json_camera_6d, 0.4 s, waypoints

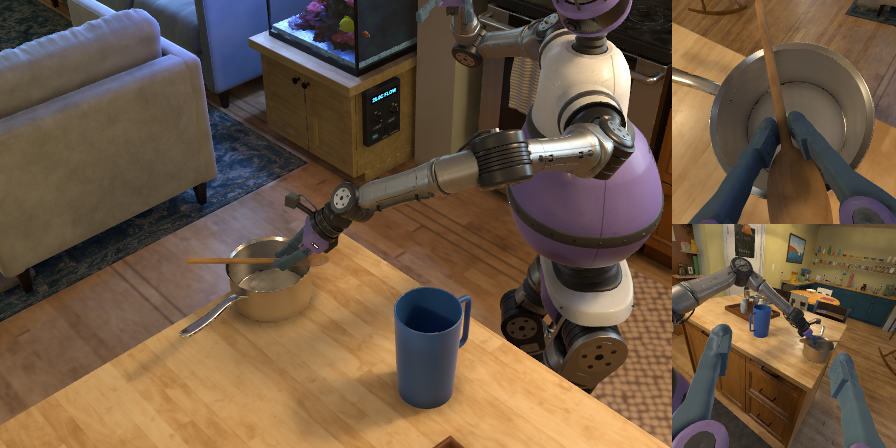R 250 -478 1901, -28 65 -71, -95 -5 32, 100. L -110 74 1714, -69 55 47, 6 -60 80, 9. Camera 1203, -4 -79 -61
{"right": {"position": [0.250, -0.478, 1.901], "rotation": [-0.170, -0.760, -0.627, -0.946, -0.053, 0.320], "gripper": 0.100}, "left": {"position": [-0.110, 0.074, 1.714], "rotation": [-0.719, -0.580, -0.382, 0.062, -0.601, 0.797], "gripper": 0.009}}

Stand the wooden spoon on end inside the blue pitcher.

{"right": {"position": [0.250, -0.478, 1.901], "rotation": [-0.170, -0.760, -0.627, -0.946, -0.053, 0.320], "gripper": 0.100}, "left": {"position": [-0.079, 0.062, 1.606], "rotation": [-0.633, -0.774, 0.037, 0.346, -0.239, 0.907], "gripper": 0.000}}
